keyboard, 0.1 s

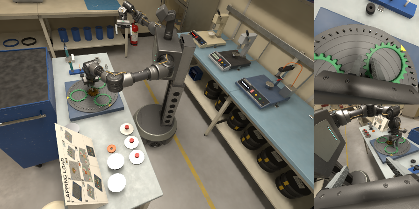R -177 764 1434, 17 48 -86, -97 -4 -22, 110. L -398 1027 1046, -21 92 34, 86 0 52, 28. Base. Camera 1093, 11 75 65, 99 -14 0

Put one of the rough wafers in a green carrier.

L> r4
